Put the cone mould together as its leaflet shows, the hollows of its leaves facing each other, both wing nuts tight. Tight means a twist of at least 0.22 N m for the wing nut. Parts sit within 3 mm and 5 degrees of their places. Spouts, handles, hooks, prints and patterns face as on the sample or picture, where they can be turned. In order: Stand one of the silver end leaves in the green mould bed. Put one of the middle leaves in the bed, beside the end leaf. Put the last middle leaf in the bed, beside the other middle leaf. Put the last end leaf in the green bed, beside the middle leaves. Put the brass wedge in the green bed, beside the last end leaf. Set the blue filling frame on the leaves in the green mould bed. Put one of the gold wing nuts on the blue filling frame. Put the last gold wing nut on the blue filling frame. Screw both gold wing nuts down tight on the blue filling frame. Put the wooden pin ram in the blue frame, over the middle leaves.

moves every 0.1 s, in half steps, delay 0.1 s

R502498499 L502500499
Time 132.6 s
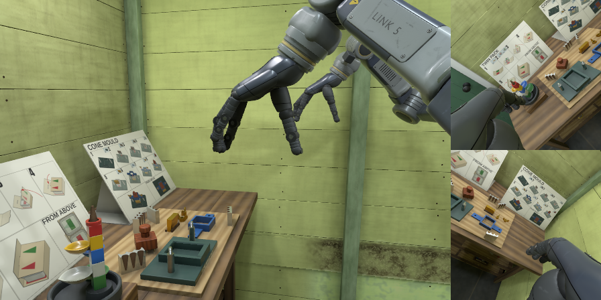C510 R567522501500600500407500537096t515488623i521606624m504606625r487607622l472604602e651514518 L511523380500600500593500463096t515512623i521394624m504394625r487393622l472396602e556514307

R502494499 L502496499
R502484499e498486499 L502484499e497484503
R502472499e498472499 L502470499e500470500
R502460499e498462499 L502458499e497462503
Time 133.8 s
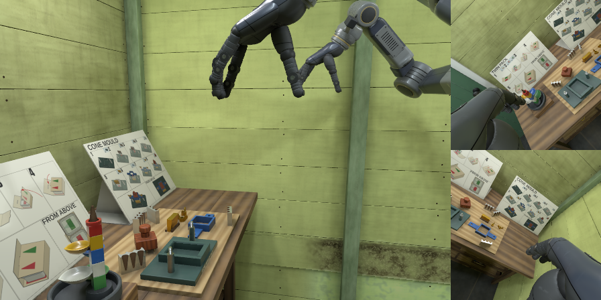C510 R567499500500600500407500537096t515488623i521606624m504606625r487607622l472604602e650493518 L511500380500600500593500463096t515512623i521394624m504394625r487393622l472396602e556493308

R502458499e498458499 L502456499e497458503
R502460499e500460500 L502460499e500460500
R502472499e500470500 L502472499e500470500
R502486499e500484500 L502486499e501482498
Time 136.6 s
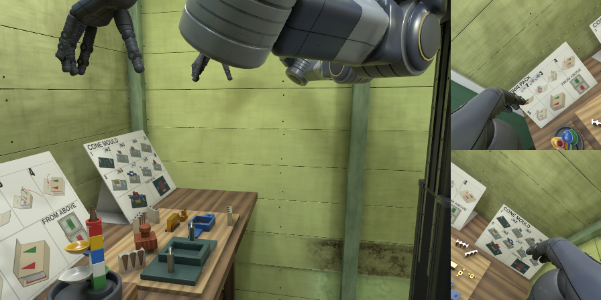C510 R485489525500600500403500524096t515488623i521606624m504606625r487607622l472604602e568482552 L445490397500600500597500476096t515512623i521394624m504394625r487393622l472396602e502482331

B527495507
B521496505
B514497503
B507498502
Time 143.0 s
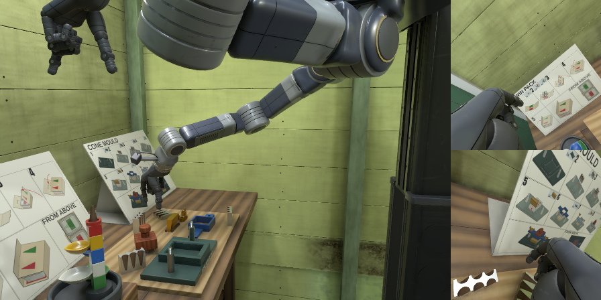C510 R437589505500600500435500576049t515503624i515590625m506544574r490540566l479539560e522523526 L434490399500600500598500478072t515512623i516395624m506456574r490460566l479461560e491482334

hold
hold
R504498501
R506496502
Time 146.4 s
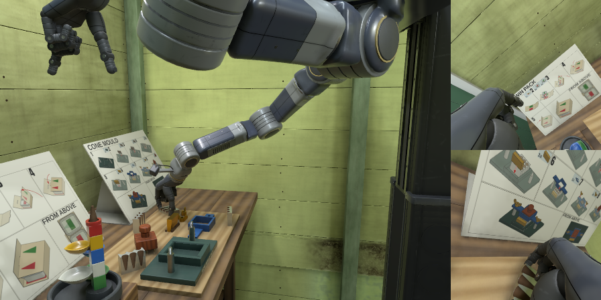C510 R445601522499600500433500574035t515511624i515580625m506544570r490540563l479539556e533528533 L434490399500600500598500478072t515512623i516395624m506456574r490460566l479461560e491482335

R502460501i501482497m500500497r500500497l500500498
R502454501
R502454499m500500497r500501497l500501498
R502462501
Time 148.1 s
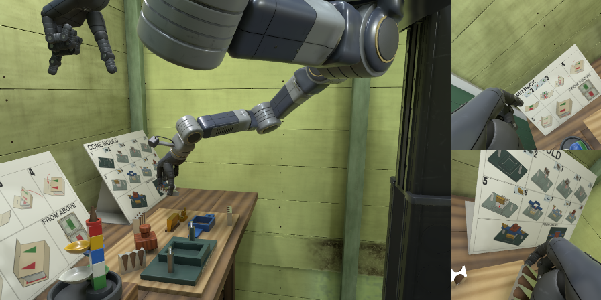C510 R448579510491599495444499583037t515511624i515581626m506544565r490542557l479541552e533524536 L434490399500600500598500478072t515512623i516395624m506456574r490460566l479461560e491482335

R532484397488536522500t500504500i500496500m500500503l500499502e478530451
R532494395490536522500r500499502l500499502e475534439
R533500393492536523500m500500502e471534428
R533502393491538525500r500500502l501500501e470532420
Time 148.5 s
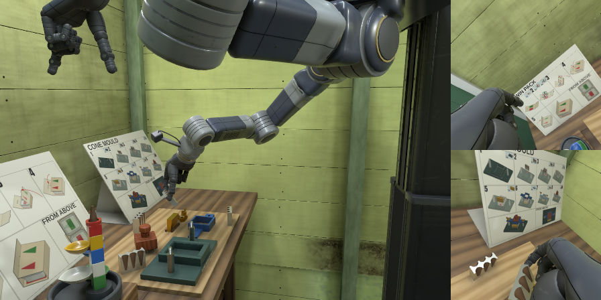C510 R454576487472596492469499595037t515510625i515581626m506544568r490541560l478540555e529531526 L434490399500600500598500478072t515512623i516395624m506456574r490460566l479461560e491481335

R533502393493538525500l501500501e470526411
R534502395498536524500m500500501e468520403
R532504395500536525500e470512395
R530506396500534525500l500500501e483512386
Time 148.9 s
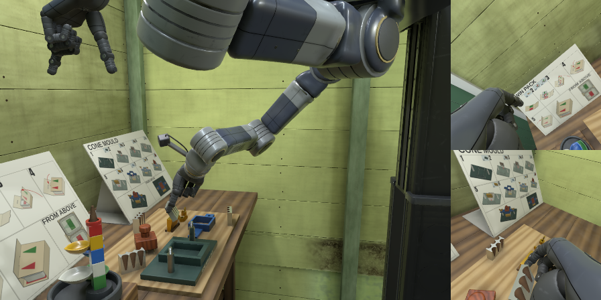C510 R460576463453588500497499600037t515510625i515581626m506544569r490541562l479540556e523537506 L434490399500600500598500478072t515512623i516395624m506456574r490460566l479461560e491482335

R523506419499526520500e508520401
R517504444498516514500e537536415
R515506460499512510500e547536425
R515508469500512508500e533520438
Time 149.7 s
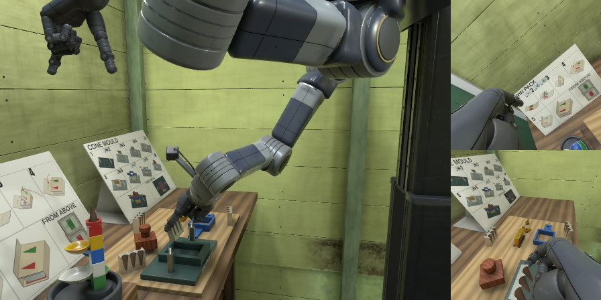C510 R466579442440579514522500598037t515510625i515581626m506544570r490541562l479540557e530545473 L434490399500600500598500478072t515512623i516395624m506456574r490460566l479461560e491481335

hold
hold
R506490502503500511500t501506500i500495499m500500501
R508486500507500520500t501511499i501489498m501500500l500500499e516510494
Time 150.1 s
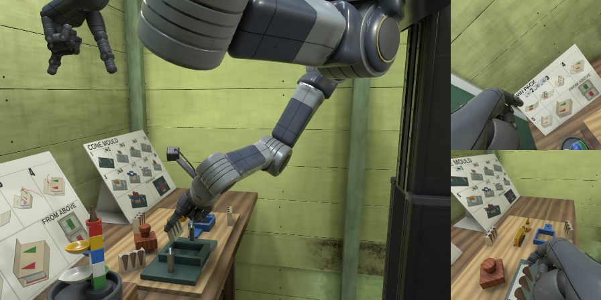C510 R466579442439578514522500598037t515510625i515581626m506544570r490541562l479540557e530545473 L434490399500600500598500478072t515512623i516395624m506456574r490460566l479461560e491481335

R509490498509500529500t502518498i502483497m500500498r500500498l500501498e530516489
R509498498510502534500t502520497i502482497m500500497r500500497e537518485
R508504500509502529500m500500497l501501498e545520479
R506506500505500520500t501519498m500500497r500501497l501501498e553520471
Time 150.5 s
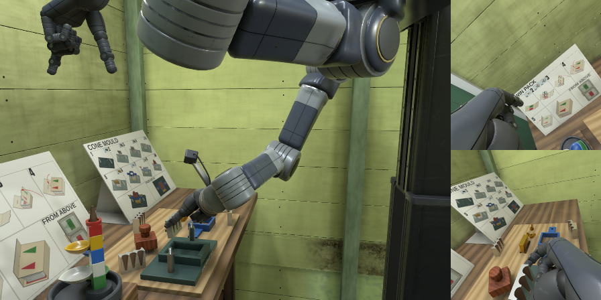C510 R467577442424562519523498597035t515511624i515580625m506544568r490541560l478540555e536548471 L434490399500600500598500478072t515512623i516395624m506456574r490460566l479461560e491481335

R506510502504500516500m500500497l500501498e561518464
R505508503506500510500m500500497r500501497l500500498e544510474
Re515504490
R501498502499500502500m500501498r500501498l500500498
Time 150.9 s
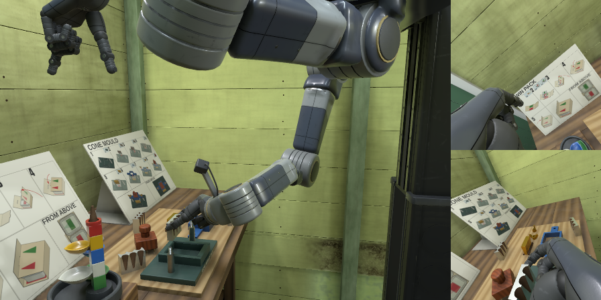C510 R467579442418554521523497597035t515511624i515580625m506544564r490542557l478541552e547552465 L434490399500600500598500478072t515512623i516395624m506456574r490460566l479461560e491481335

hold
hold
R503506503e499506498 L504506501e500508500
R504522501e499522498 L504522501e500524500
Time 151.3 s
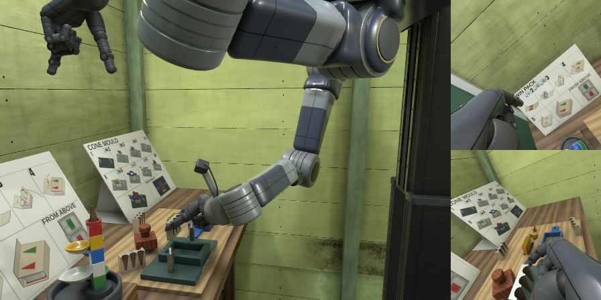C510 R467579442418553521523497597036t515511624i515580625m506545563r490543556l478541551e548552465 L434491399500600500598500478072t515512623i516395624m506456574r490460566l479461560e491482335

R504536501e499536498 L504536501e499538502
R502540501e497540497 L503540503e499542502
R501534502e496538499 L503534503e499536502
R501518502e498524499 L503520503e499522502
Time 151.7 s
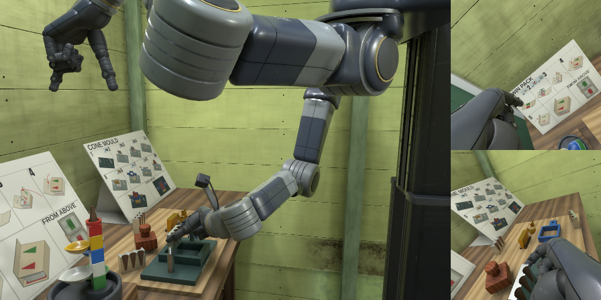C510 R467587442418553521523497597036t515511624i515580625m506545563r490543556l478541551e548559465 L434499399500600500598500478072t515512623i516395624m506456574r490460566l479461560e491489335

hold
hold
L504498501
hold
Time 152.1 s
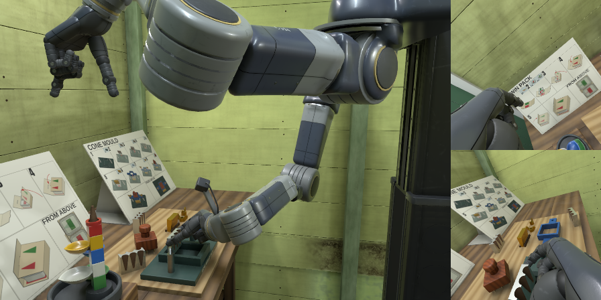C510 R467589442418553521523497597036t515511624i515580625m506545563r490543556l478541551e548562465 L435500399500600500598500478072t515512623i516395624m506456574r490460566l479461560e491491335

hold
R498500501499500498500
R495500503499498498500
R497500503499498498500
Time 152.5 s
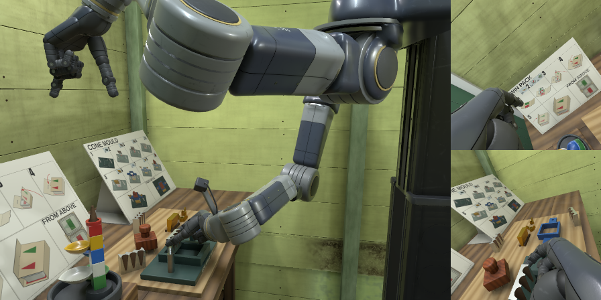C510 R466589442419554520523498597036t515511624i515580625m506545563r490543556l478541551e548562465 L434500399500600500598500478072t515512623i516395624m506456574r490460566l479461560e491491335

R501504502
R501508502
R499510502
R498508501
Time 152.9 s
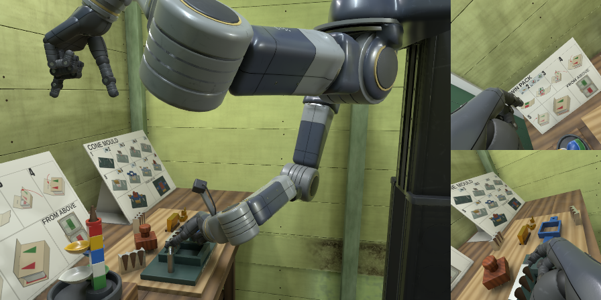C510 R466591442419555520522498597036t515511624i515580625m506545563r490543556l478541551e548562465 L434500399500600500598500478072t515512623i516395624m506456574r490460566l479461560e491491335

R499506502t501514499i501486499e506500491
R501506502t500505500i500495500e511502489
Rt500499500i500501500e508500492
Rt500498500i500502500
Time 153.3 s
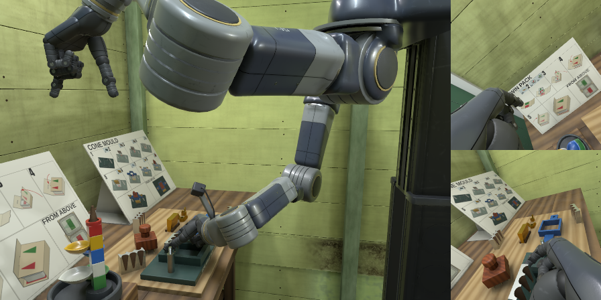C510 R465592442419555520522498597037t516511625i515581625m506545563r490543556l478541551e549562464 L434500399500600500598500478072t515512623i516395624m506456574r490460566l479461560e491491335

R501496502t500497500i500503500
R501482502t500496500i500504500
R501468502t500496500i500505500m500499503r500498502l500499502
R502468501t500495500i500507500m500499507r500499504l500499503
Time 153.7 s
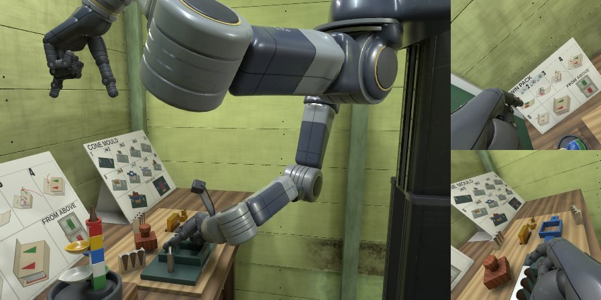C510 R465590442419555520522498597042t515507625i515585625m506545563r490543556l478541551e549562464 L434501399500600500598500478072t515512623i516395624m506456574r490460566l479461560e491491335

R502474501500496500500i500505500m500499508r500497505l501498506
R496484501499484496500m500500506r500499506l501500504
R491494502497472489500m500500505l501500502
R487498501499458481500r500500504l500500502
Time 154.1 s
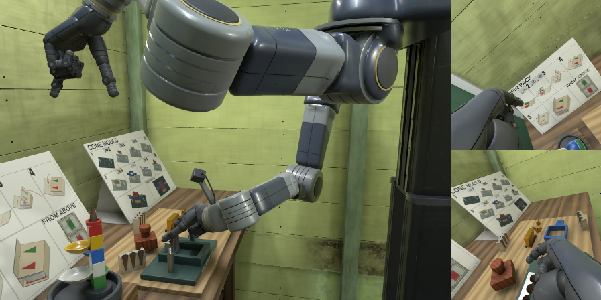C510 R464585442419558512514498599049t515503625i515590625m506544571r490540562l479540556e550563466 L434500398500600500598500478072t515512623i516395624m506456574r490460566l479461560e491491335

R482496499500446477500
R476496498503434472500r500500502
R472494497508426471500l500500502
R469494494512422472500r500500501
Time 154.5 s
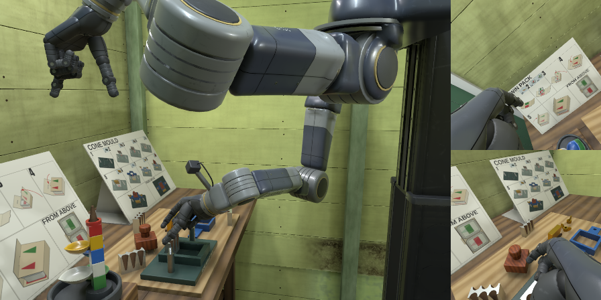C510 R460585440434573480470498595049t515503625i515590625m506543574r490540565l478540558e556566475 L434500399500600500598500478072t515512623i516395624m506456574r490460566l479461560e491491335

R467496493515420473500
R467496491521420475500
R468494489525420478500
R468496487527422482500
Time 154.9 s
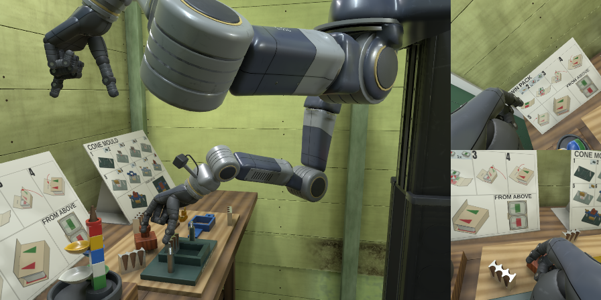C510 R453585437470587462420499561049t515503625i515590625m506543574r490540566l478540559e556567479 L434500399500600500598500478072t515512623i516395624m506456574r490460566l479461560e491491335

R468498487530422487500
R471498486533420492500
R473496485532420496500
R475496485531424500500
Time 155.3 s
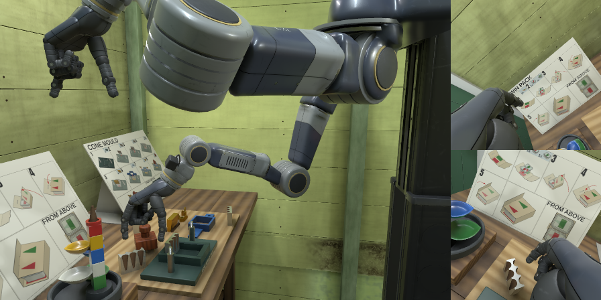C510 R447585434498597474400499505049t515503625i515590625m506543574r490540566l478540559e544563478 L434501399500600500598500478072t515512623i516395624m506456574r490460566l479461560e491491335

R477498486530428506500
R482504489525438509500
R488508491519452507500
R493512494513468506500
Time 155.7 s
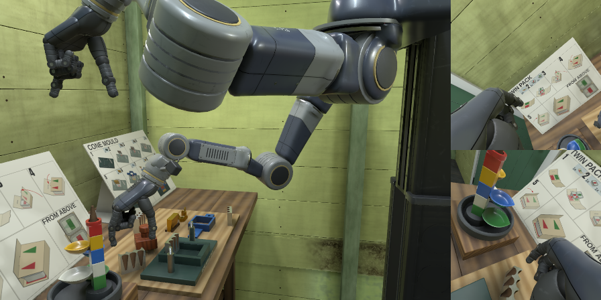C510 R442586432503600495410500455049t515503625i515590625m506543574r490540566l478540559e532557479 L434501399500600500598500478072t515512623i516395624m506456574r490460566l479461560e491491335

R497514497507480506500
R500510500
hold
R503500503500500500500
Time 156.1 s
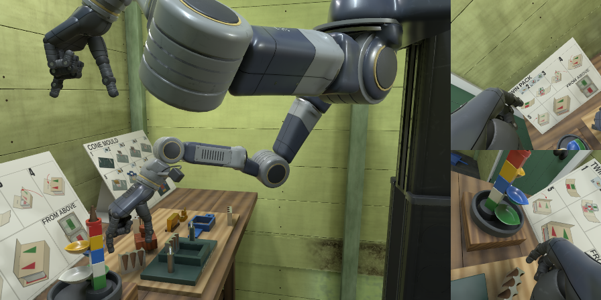C510 R441588431500600500417500444049t515503625i515590625m506543574r490540566l478540559e529556480 L434500399500600500598500478072t515512623i516395624m506456574r490460566l479461560e491491335

hold
R502500501
R502506499
R503512497t500503500i500496500
R504520499t500504500i500495500
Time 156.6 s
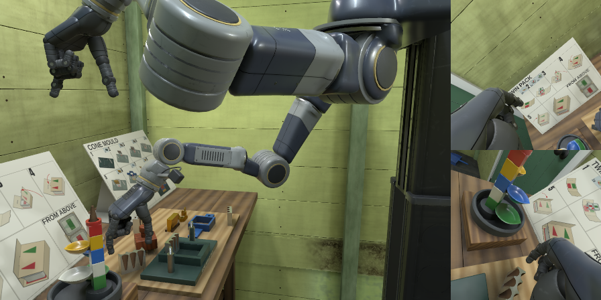C510 R441589431500600500417500444049t515503625i515590625m506543574r490540566l478540559e529556479 L434500399500600500598500478072t515512623i516395624m506456574r490460566l479461560e491491335

R504522501t500504500i500495500
R504520501t499504500i500495500
R502516501t499504500i500495500
R502510501t500504500i500495500
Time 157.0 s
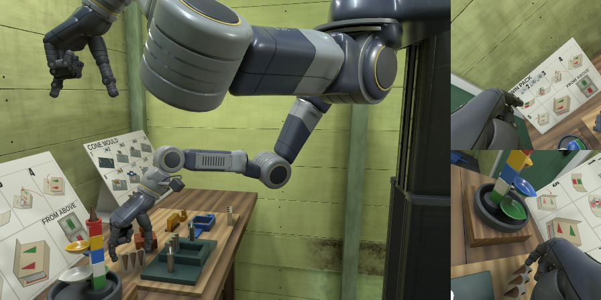C510 R441594431500600500417501444041t515508625i515584625m506543574r490540566l478540559e531556479 L434500399500600500598500478072t515512623i516395624m506456574r490460566l479461560e491491335

R502504501i500495500
Rt500498500i500499500
Rt501505500i501494500
R503496503t501512499i502488499m500500497r500500497l501500498
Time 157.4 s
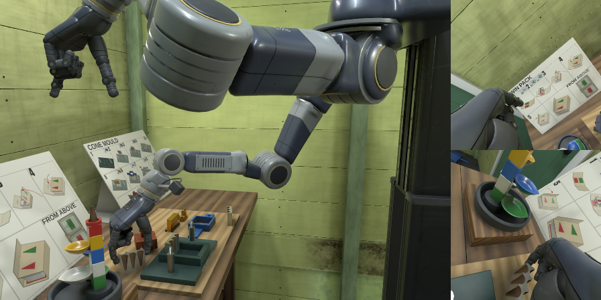C510 R441595430500600500417500444039t515508625i515581625m506543574r490540566l478540559e531556479 L434500399500600500598500478072t515512623i516395624m506456574r490460566l479461560e491491335

R503492503t501519498i502483497
R501474502m500500497l501501497
R504452501500498500500t501519498i501482497m500500497r500500497
R519432507500486500500m500500497l500500498
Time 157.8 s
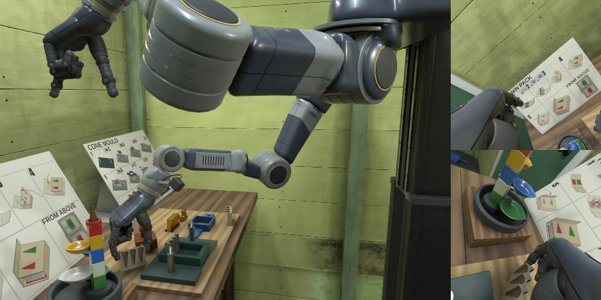C510 R441592431500600500417500444036t515510624i516579625m506544571r491540563l479540557e530556479 L434501399500600500598500478072t515512623i516395624m506456574r490460566l479461560e491491335

R540426515500472500500m500500497r500500497l500500498
R562436523500454500500m500500497r500500497l500500498
R580456527500440500500
R587480531498434499500m500500497r499501497l500501498
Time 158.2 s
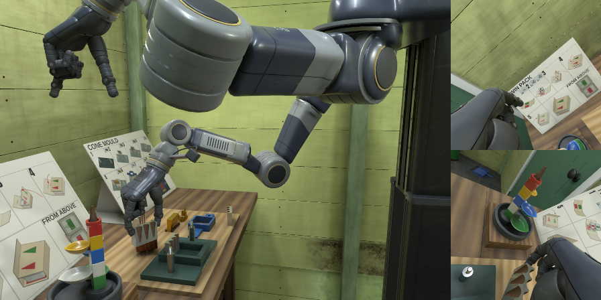C510 R451578434500600501435500424036t515511624i515579625m506544567r491540560l479540554e531557482 L434501399500600500598500478072t515512623i516395624m506456574r490460566l479461560e491491335

R585502531499436498500
R568512524501448498500
R549512517501462498500m500501498r500501499l500501498
R528508510501478498500
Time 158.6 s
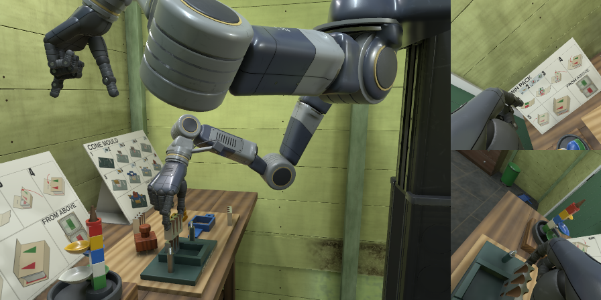C510 R467578440500600500472500404036t515511624i515579625m506544564r490541557l478541552e536560487 L434500399500600500598500478072t515512623i516395624m506456574r490460566l479461560e491491335

hold
Rr500501499
R502498501
hold
R504502501499502502500
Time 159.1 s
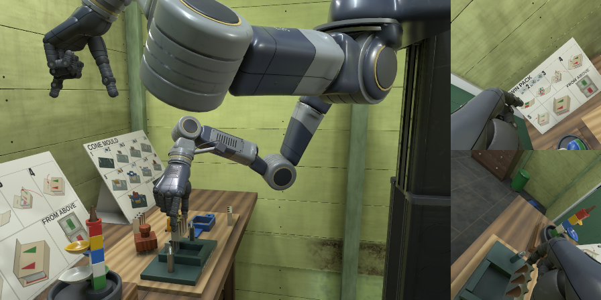C510 R469579440500600501478501402036t515511624i515579625m506545563r490542556l478542551e537560488 L434501399500600500598500478072t515512623i516395624m506456574r490460566l479461560e491491334

R506510502
R506518502501500502500
R504524501
R501526502
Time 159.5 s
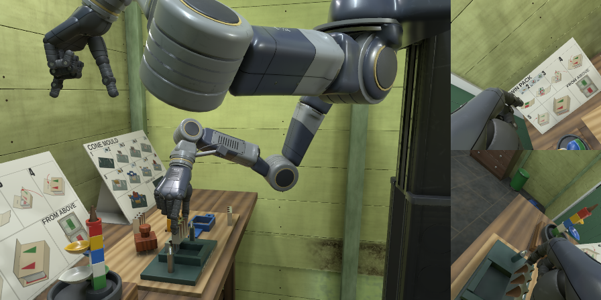C510 R469581440499600501477501403036t515511624i515579625m506545563r490542556l478542551e538561488 L434500399500600500598500478072t515512623i516395624m506456574r490460566l479461560e491491334

R501526502 Lt500496501i500504501
R501526502 L502502507500502500500t500488501i500511501
R499522502 L503508513498506499500t500489501i500512501
R497518503 L504518524498510501500t500492500i500507500
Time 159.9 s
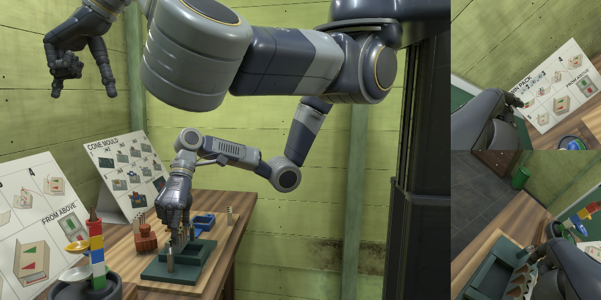C510 R469587440499600501477501403036t515511624i515579625m506545563r490542556l478542551e541562488 L434501399500600500597500478065t515508624i516400625m506456574r490460566l479461560e491492335

R497514503 L503528534497514503500t500495500i500505500
R499508502 L502540546495518503500t500496501i500505501
R499506502t500514499i501486499r500501500 L502550556493524502500t500490501i500512501m500500498r500500498l500500498
R501504502t500505500i500495500r500501500 L500558568493530502500t500499500i499500500m500501500r501500500l500500499
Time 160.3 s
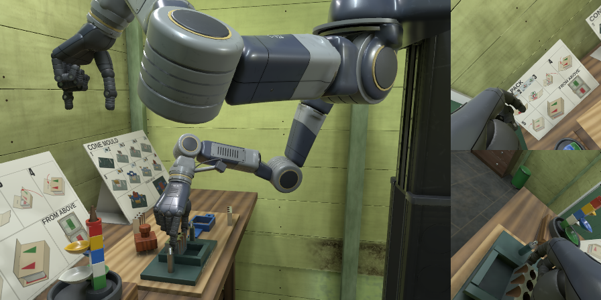C510 R468591441499600501477501403036t515511624i515579625m506545563r490542556l478542551e541562488 L434507406499600497595500468050t515498624i516409625m506456574r490460566l479461560e489495337

R502502501t500499500i500501500r500499500 L501566575493532504500m500500501r500500501l500501500e481530532
R502498501t500498500i500502500r500499500 L502572577492534506500m500500501r500500501l500500501e483532533
R502492501t500497500i500503500 L502572579492534506500e482530539
R502472501t500496500i500504500 L502572579492534506500
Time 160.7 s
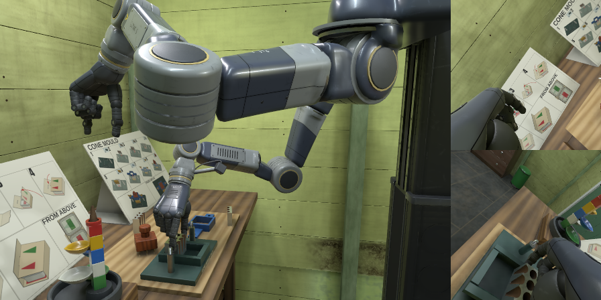C510 R468592441499600501477501403039t515508624i515581625m506545563r490542556l478542551e541562488 L434522421495600492584500446048t515497625i515410625m506457574r490460566l479461559e485502344

R503450503500502500500t500496500i500506500m500499503r500499502l500499502 L504574580494536507500
R503430513500504500500t500498500i500506500m500499507r500499504l500499503 L504574580496536507500
R504424526500508500500m500498507l501498506 L502572579496534509500
R504442549500516500500m500500506r500499506l500499503 L502572579496534509500e489528549
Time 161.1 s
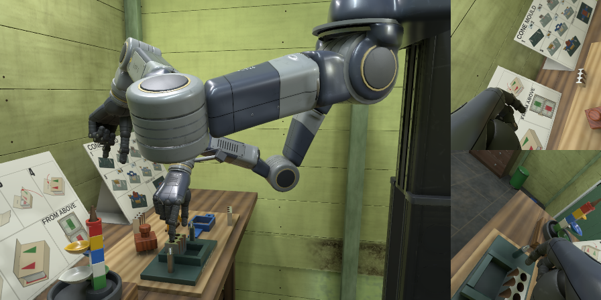C510 R468582442499600501476501403045t515505625i515587626m506544566r490541558l478541552e538561488 L433539439488599489566499425049t515497625i515409625m506457574r490460566l478461560e481510354

R504468571498522499500m500500505l501498504 L502574579496536509500e489520549
R503486590499528498500r500500504l501499503 L502572577496536509500e492524552
R502496602501532498500r500500502l501499503 L502572577497534510500e495530557
R503500604500532500500r500500502 L502572577497534510500e499530560
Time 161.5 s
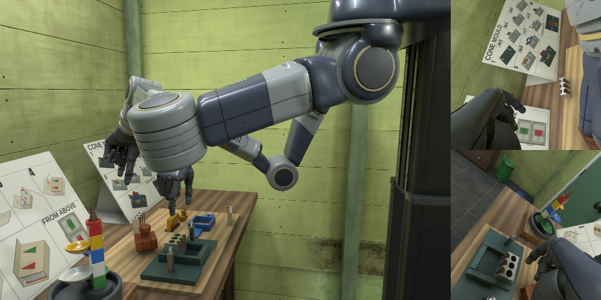C510 R468573456499600500460500408046t515505625i515588626m506543573r490540564l479539558e540562491 L432555456479597489543499410049t515497625i515409625m506457574r490460566l478461560e479515365

R503500604500532500500l500500501 L503574575497534510500e500526562
R503498604500534500500 L501572575500534508500e504524563
R503498604501534498500 L499570572502534509500e508526564
R502500602501532498500 L500562564502530509500e508520562
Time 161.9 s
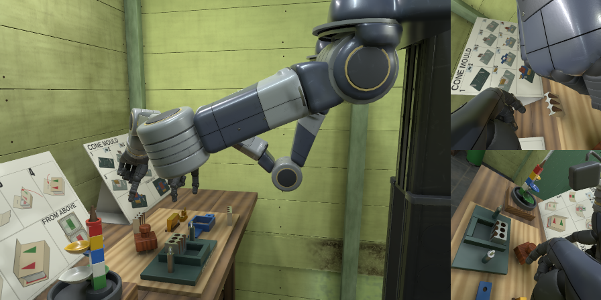C510 R468573480499600500438499421046t515505625i515588626m506543574r490540566l479539559e545563495 L432572474470595494518499402049t515497625i515409625m506457574r490460566l478461560e479521379

R502500600502532501500 L500552554500526508500e511518559
R503498590502530501500 L501540544500520506500e513516551
R503498575500526500500 L501532533503516505500e512514542
R502498554500518500500 L501520521501510504500
